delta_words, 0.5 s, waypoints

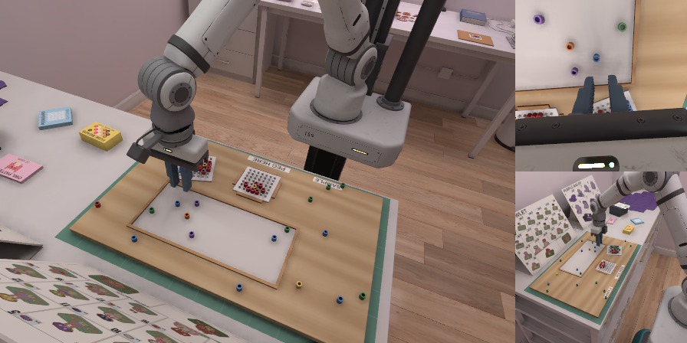R -120 470 447, 0 100 1, -93 0 37, 19. Camera 528, 6 69 72, 100 -8 0

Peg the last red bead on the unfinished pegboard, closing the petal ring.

R left 155 down 9 near 38 tipaway 0
